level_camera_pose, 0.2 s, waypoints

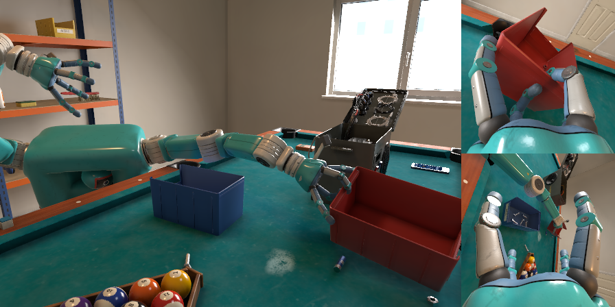R -382 57 837, 82 45 34, 50 -31 -80, 126, tips 0 -73 123, 72 0 123, 0 72 123, -72 0 123. L 274 286 662, 81 36 -47, 3 -81 -58, 0, tips 0 11 112, 77 0 121, 0 -2 101, -86 0 116. Camera 433, 0 27 96, 100 0 0
R404514459582545534550469420126t500500500i500500500m500500500r500500500 L568571416581536453503419442000t500500500i500500500m500500500r500500500

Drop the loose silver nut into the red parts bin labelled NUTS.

R404514459583545534550468420126 L569570419582536456505418443000t500493494i498500501m500501504r507500504
